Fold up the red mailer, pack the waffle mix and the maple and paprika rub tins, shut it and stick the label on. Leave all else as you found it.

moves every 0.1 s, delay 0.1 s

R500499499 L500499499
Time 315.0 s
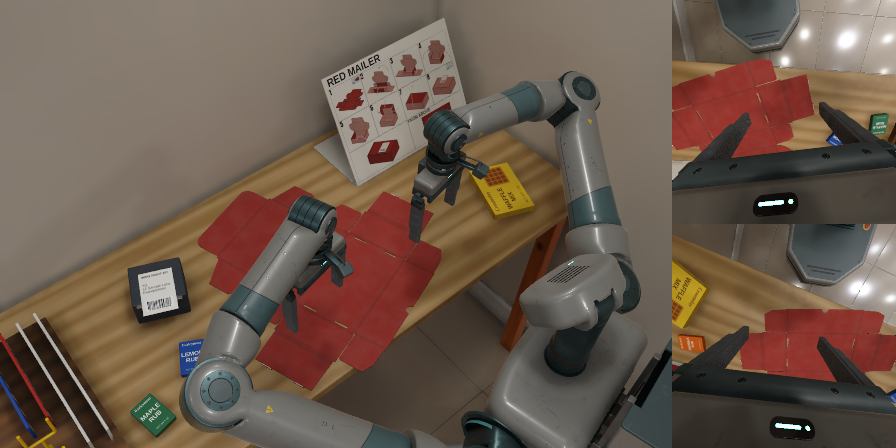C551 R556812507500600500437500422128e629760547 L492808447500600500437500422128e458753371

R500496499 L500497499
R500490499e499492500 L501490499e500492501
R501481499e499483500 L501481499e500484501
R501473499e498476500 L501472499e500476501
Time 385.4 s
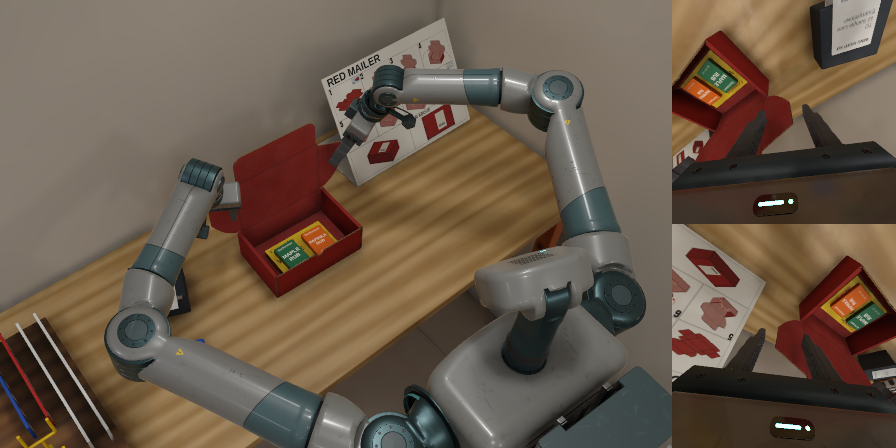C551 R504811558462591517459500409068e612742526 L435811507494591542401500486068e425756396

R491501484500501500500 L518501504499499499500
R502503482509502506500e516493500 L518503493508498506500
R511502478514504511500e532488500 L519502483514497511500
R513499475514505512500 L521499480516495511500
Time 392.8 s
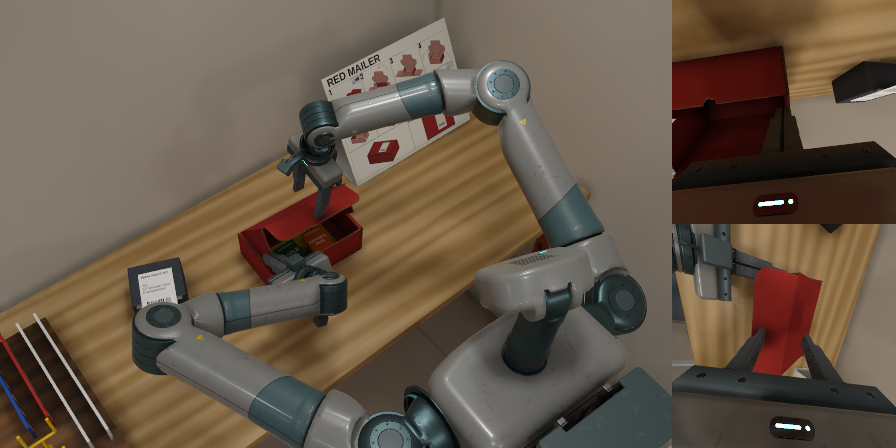C551 R487800509489598515441482579068e579723509 L464829493448550569420501440032e429771406

R501501502 L516483473492502495500e496480491
R501501501e498500499 L506482465491505491500e483477465
L488488464492508488500e473481435
L468494475493510484500e469483413
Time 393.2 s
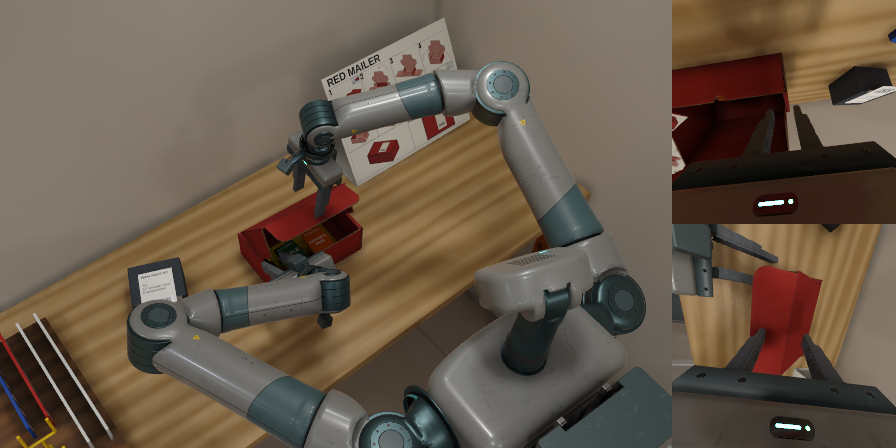C551 R487800510489598514441482579068e579722508 L466825485454559566418502442036e424764396

R500500499501500500500 L455498489493511482500
L450499512491510480500
L450499531490509478500
L457498546489507478500
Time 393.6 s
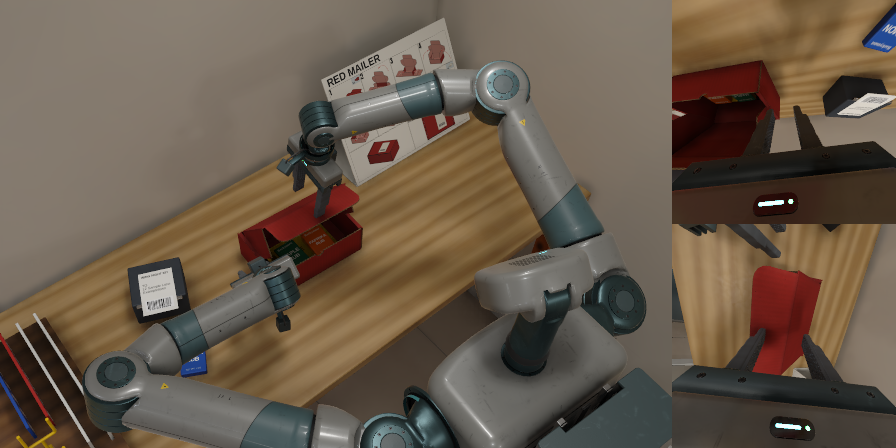C551 R487800510489598515441481578068e579722508 L451825483477574563414514452036e418759372

L466498553488505480500
L478499555487504482500
L489501555486503485500e520498568
L497503554486502486500
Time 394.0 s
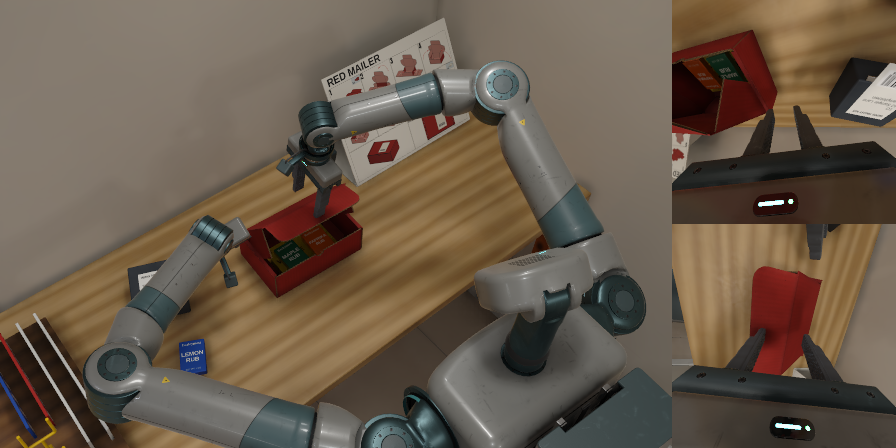C551 R487800510489598515441481579068e579722508 L438825501501586552416528454036e421757387

L506504554487501488500
L514507553488500489500
L528511551489500491500
L545516548492500494500e547515571
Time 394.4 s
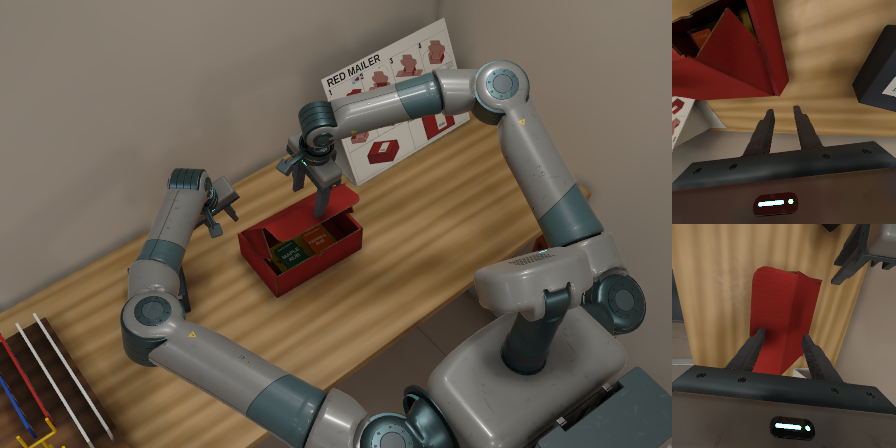C551 R487800510489598515441482579068e579722508 L440826521515592537420534450036e434760413

L558521544494500497500e547515560
L563523539496500498500e545514550
L556523528
L542523511
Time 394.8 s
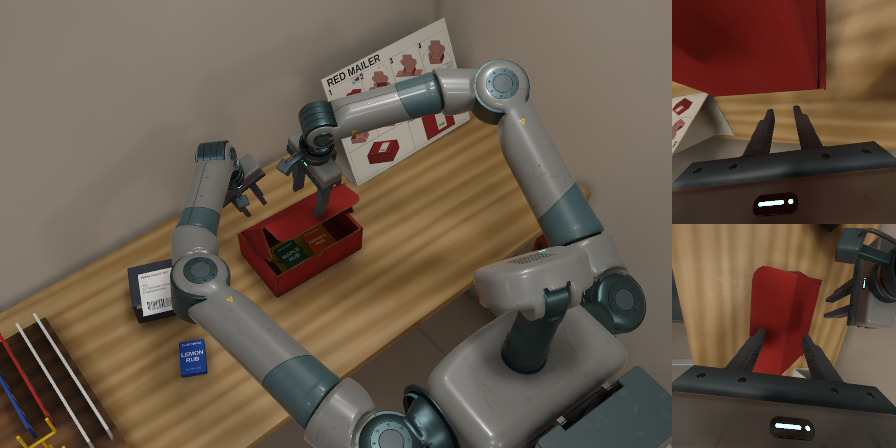C551 R487800510489598515441481579068e579722508 L459834536521593530422534448036e449765432

R502504498 L526520499
R505514494 L513512495500500500500
R507523491
R507529491
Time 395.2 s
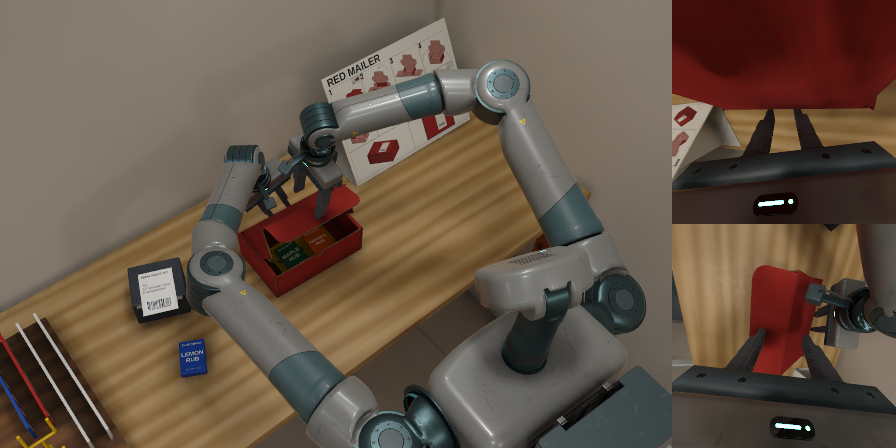C551 R488803509489598515441481579068e579723509 L468840537520593530422534447036e449767432

R504530494
R501531499
R496529505
R491526513
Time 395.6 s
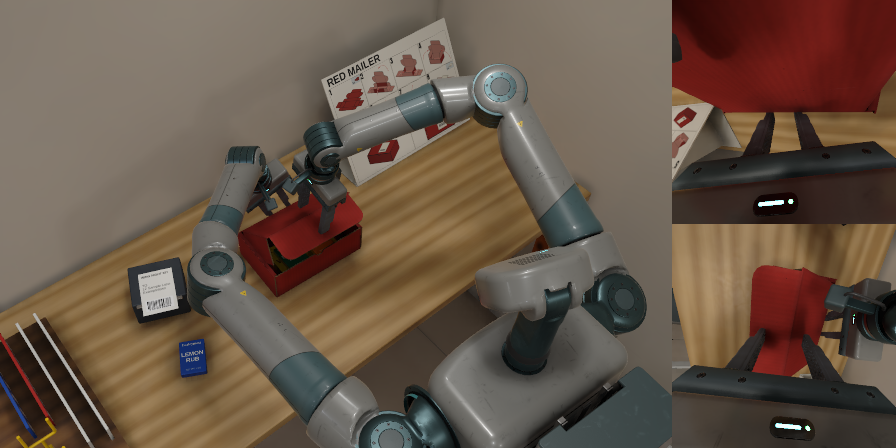C551 R489813507489598515441482579069e578728511 L468840537520593530422534447036e449767432

R489525515501500501500
R491526513503500503500
R495527507506500505500e495510502
R500524501511501508500
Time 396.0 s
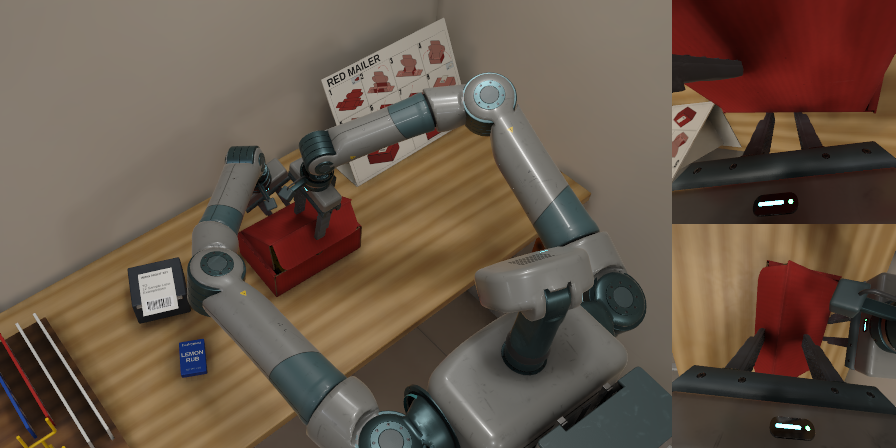C551 R486822511489598515441481579069e576734512 L467840537520593530422534447036e449767432

R502518498512500509500
R502510498
R500503499
hold
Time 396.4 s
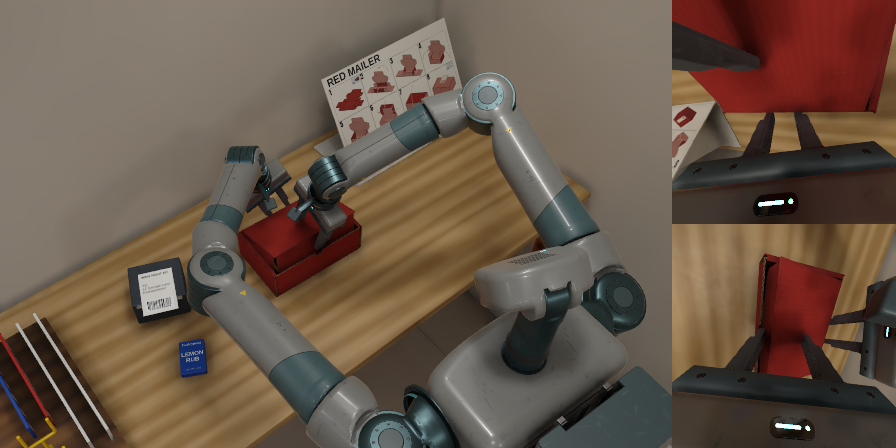C551 R487829511481595526443468576069e576732512 L467840537520593530422534447036e449767432

hold
R502501496496500497500 L502499498500500500520
R504504491491500494500
R504505491487501491500
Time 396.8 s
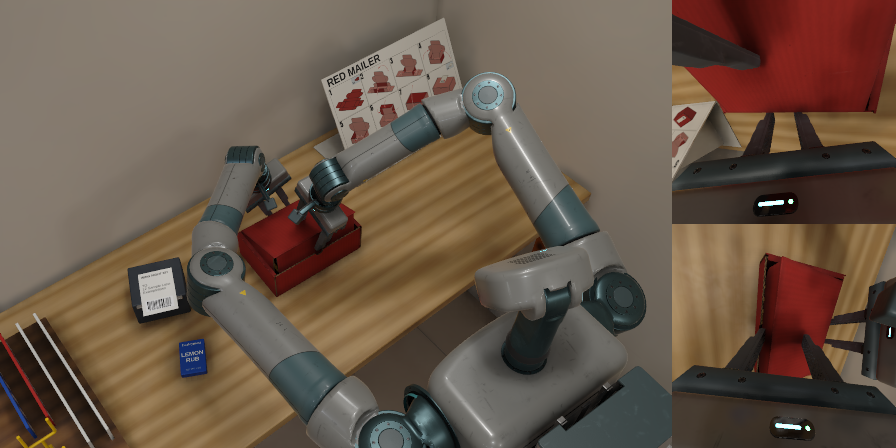C551 R487829510483596523443471577069e576733512 L468840537520593530422534447056e449767432

R504506492486500490500 L499498498
R504506492485500489500 L486488495
R504507492485500489500 L472477489
R505508490485500489500 L462470480499500501500
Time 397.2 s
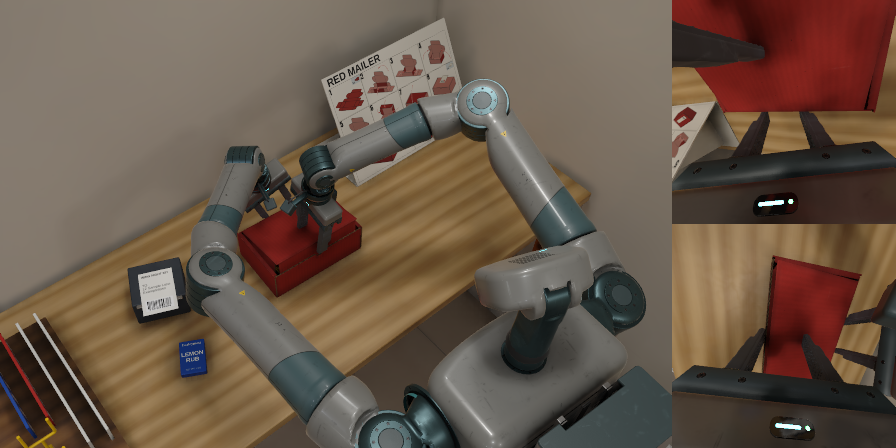C551 R488831508495600507441491580069e572740513 L465838537520593530422534447056e447766431

R505507489486499490500 L458469470498500502500e482481479
R505505491490499493500 L457471461497500504500
R503500494 L458473455497500505500
R502485498498498499500 L461478453499505508500
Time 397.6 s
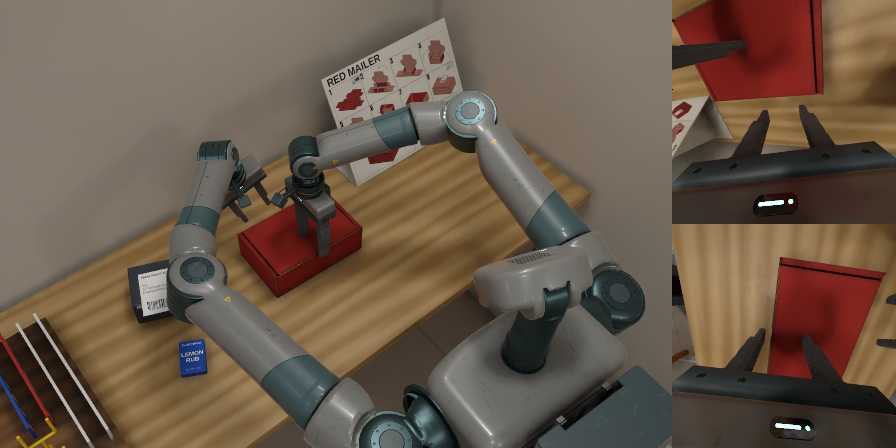C551 R490833506505600493441509580069e569745513 L450828526517594528421530447056e439758420

R502472501499495500500 L465483453500511512500
R502469510501488501500 L470490455503519517500e476487458
R504477516502480501500 L475495457505526520500e477489455
R505486522502473501500 L477499458507530522500e477493451
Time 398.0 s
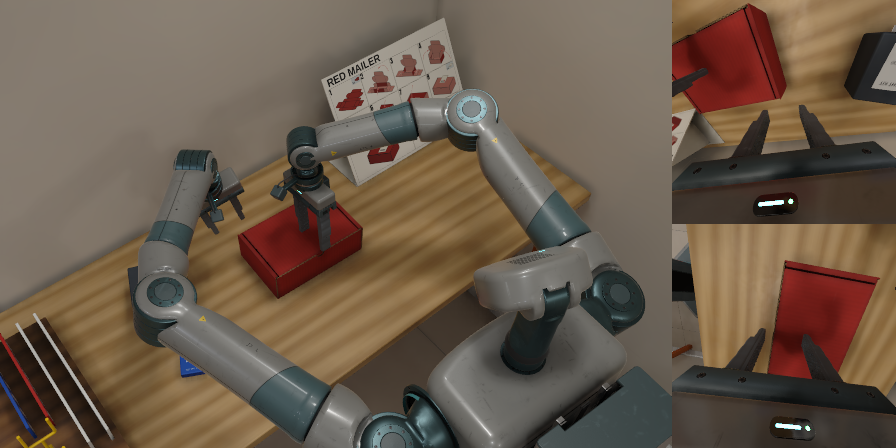C551 R490825507506600493433509574068e571742513 L437823510506596528410518460056e429753403

R505490524503469501500e502501501 L478501458507532522500e478498448
R504491525503468502500e504501502 L478501458508532522500e479501446
R505490525503469502500e505501503 L479501458508532522500
R505491525503469502500e506503504 L480500458508532522500
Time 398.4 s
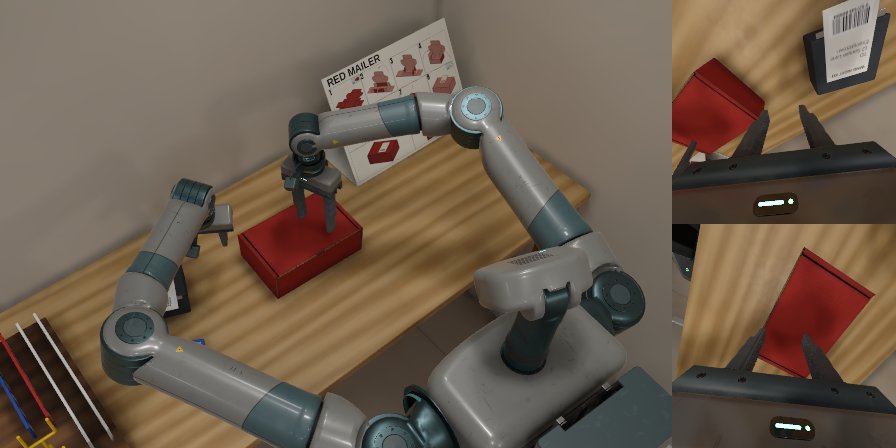C551 R491822516506600498411506545068e573741514 L429823495493592537400493498056e421752383

R505491525503469502500e506503504 L480500459507531523500
R504491525503468502500 L479500459507531523500
R505491525503468502500 L479501459508531522500
R505491524503468502500 L479501458508532522500
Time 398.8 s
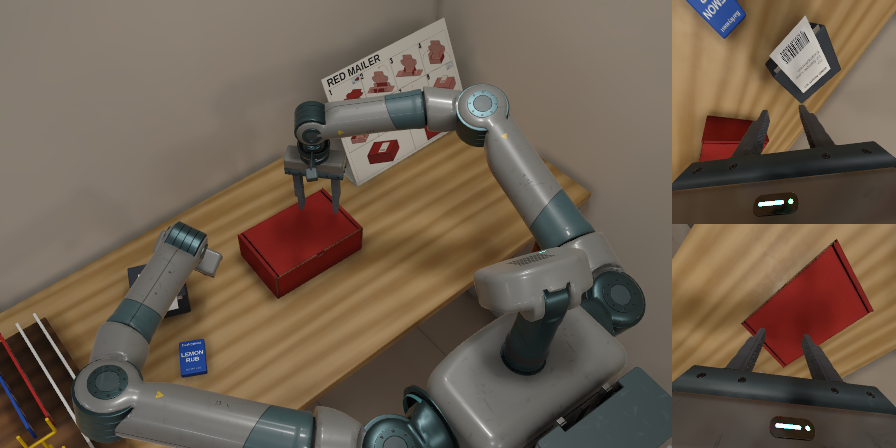C551 R492819525503600503400503508068e576742515 L421824481485585551413465533056e417756360

R504491524503469502500 L479501458508532522500
R504491524503469502500 L479500459508532523500
R504492524503469502500 L479500459508531523500
R504492523502470502500 L480500462508530522500
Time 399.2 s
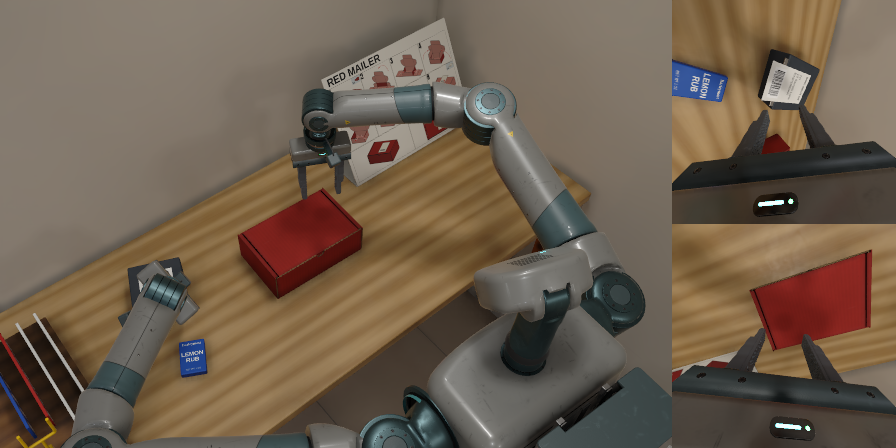C551 R494816533499600507405501470068e580743518 L413824466486575565444440557056e417762335

R504492521502472502500 L482500464507528520500
R504494517502479502500 L486499472505521515500
R502496509502488501500 L492499484503512509500
hold
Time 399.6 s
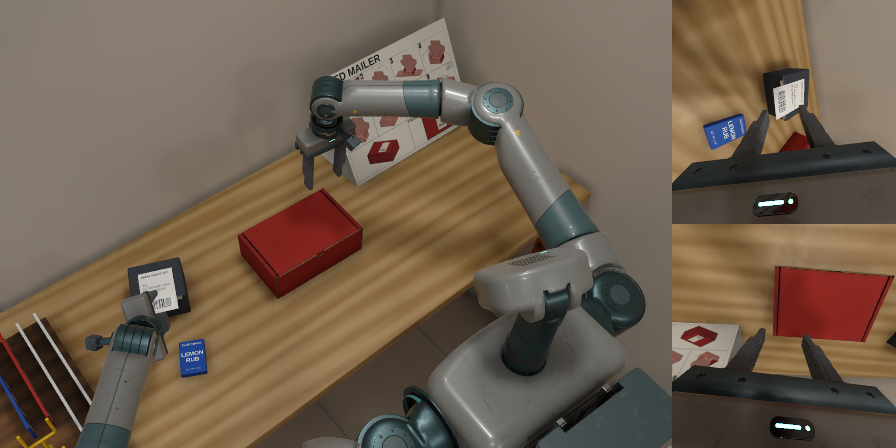C551 R494814540494599508419500442068e583744519 L406825454492567574478426564056e421766320

hold
R502499500500500500500
hold
hold
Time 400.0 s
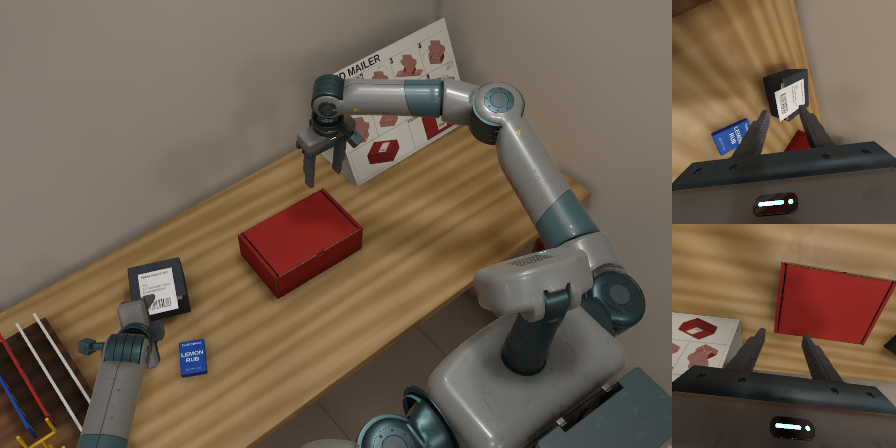C551 R494814541494599509420500440068e583744519 L406825454492566575481426564056e421767320

hold
L502498500
L503498500e499497504
Le499497503
R502499499
hold
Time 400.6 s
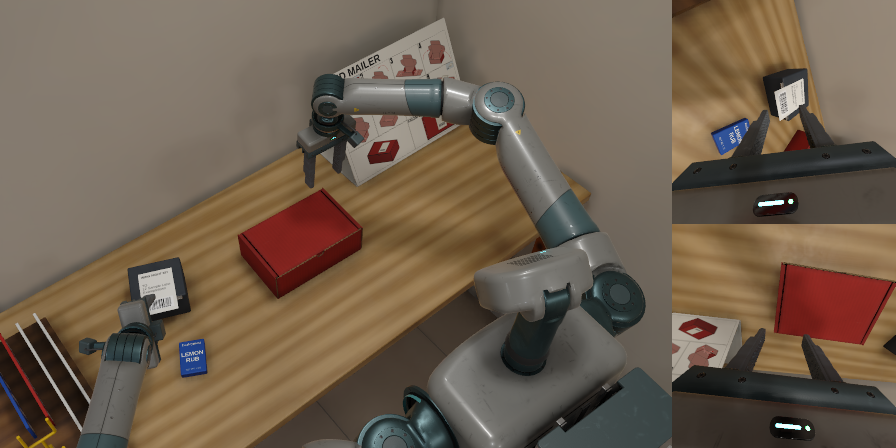C551 R494813541494599509420500440068e583744519 L406825454492566574481426564056e421766320

hold
hold
R501499500500500500460 L500506504508500503500
R501499500500500500460 L500512507516500505500
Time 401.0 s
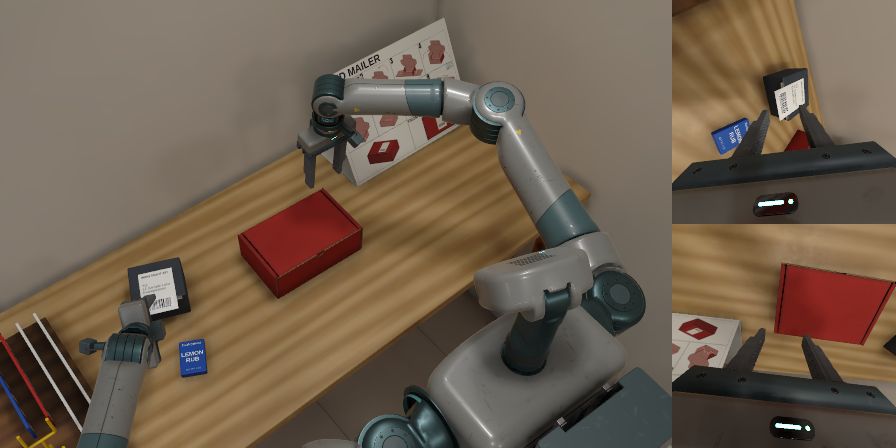C551 R495813541494599509420500440054e583744519 L406825455492564576481424562056e421766320

R501499499500500500460 L500514507518500506500
R501499499500500500472 L502510505515501504500
L503507505512501504500
L502507504510500503500
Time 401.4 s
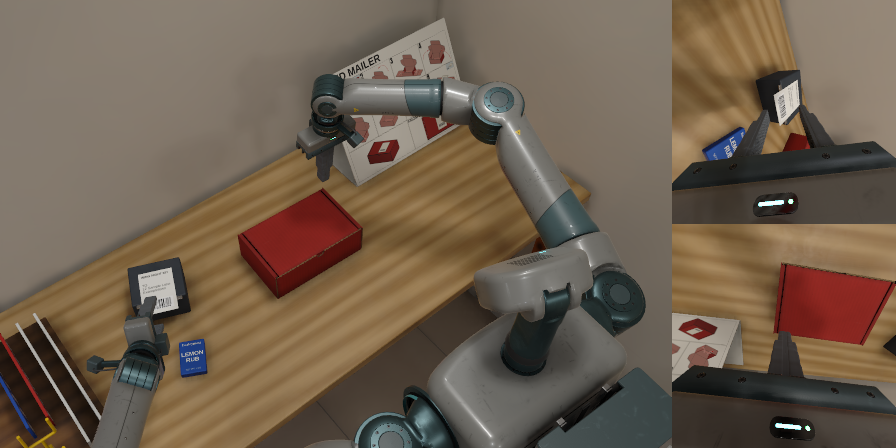C551 R494813541494599509420500440000e583744519 L405830457489548587486413547056e422772317

L502506505510500503500
L502505505509500503500
L502505506508500503500
L501504507507500502500
